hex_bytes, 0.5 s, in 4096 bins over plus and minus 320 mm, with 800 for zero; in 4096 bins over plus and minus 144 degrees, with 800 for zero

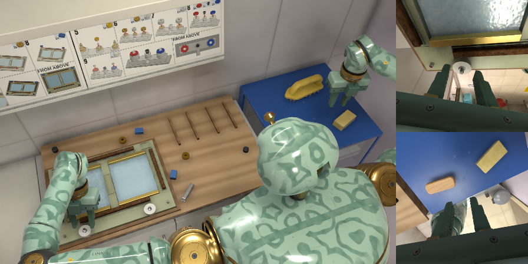R 452 878 764, 0 100 0, 99 0 11, 28. L -325 1028 419, 0 93 -37, 100 0 1, 40. Base. Camera 1938, 1 81 59, 100 -1 0

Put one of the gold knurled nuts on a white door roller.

800800800800800800BE29E88A46817D18A776DA1C800800800
